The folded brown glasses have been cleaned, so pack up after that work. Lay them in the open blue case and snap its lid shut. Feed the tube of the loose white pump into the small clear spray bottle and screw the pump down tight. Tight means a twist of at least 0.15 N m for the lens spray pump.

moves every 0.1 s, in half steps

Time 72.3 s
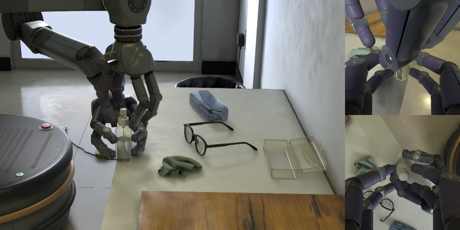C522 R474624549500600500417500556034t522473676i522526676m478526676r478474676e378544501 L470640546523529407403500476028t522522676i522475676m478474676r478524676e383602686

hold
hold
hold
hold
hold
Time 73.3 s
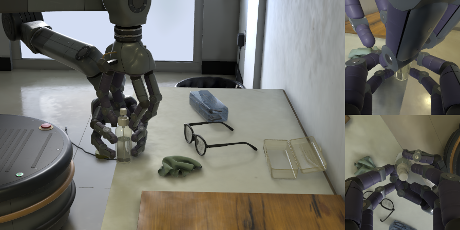C522 R474624549500600500417500556034t522473676i522526676m478526676r478474676e378544501 L470640546523529407403500476028t522522676i522475676m478474676r478524676e383602686

hold
hold
hold
hold
hold
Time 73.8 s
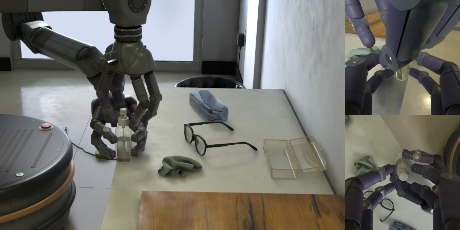C522 R474624549500600500417500556034t522473676i522526676m478526676r478474676e378544501 L470640546523529407403500476028t522522676i522475676m478474676r478524676e383602686

hold
hold
hold
hold
hold
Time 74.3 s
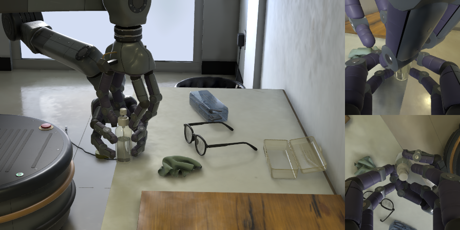C522 R474624549500600500417500556034t522473676i522526676m478526676r478474676e378544501 L470640546523529407403500476028t522522676i522475676m478474676r478524676e383602686

hold
hold
hold
R499500503500494500500t500502500i500498500m500498500r500502500
R500500504500488500500t500504500i500495500m500495500r500505500
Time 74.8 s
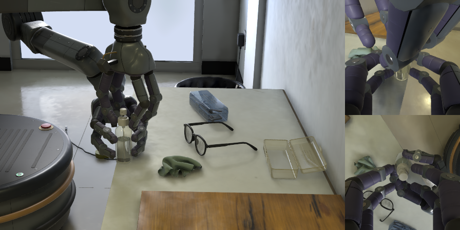C522 R474624549500600500417500556034t522473676i522526676m478526676r478474676e378544501 L470640546523529407403500476028t522522676i522475676m478474676r478524676e383602686

R500500504t500504500
R501500504t500504500i500495500m500495500r500505500
Rt500504500i500495500m500495500r500505500
Rt500504500i500495500m500495500r500505500
Rt500504500i500501500m500495500r500505500
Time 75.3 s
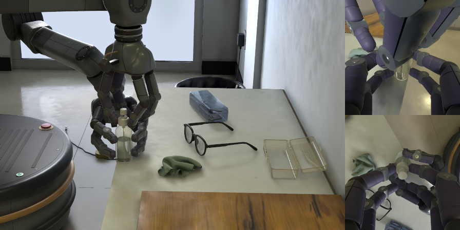C522 R474624550500600500414500552022t522479676i522521676m478519676r478481676e378545501 L470640546523529407403499476028t522522676i522475676m478474676r478524676e383602686

Rt500499500i500501499m500495500r500505500
Rm500495500r500505500
Rm500495500r500505500
Rm500495500r500505500
Ri500501500m500495500r500505500
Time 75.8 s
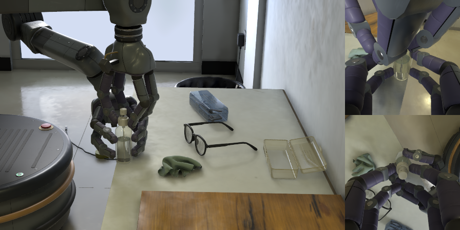C522 R474624550500600500414500552024t522479676i522522676m478512676r478488676e378545501 L470640546523529407403499476028t522522676i522475676m478474676r478524676e383602686

Rm500495500r500505500
Rm500498500r500502500
Rt500510496i500485495m500487493r500513493
R500500500500504500500t500503500i500497500m500497500r500503500
R504500499500522500500t500499500i500500501m500499499r500501499
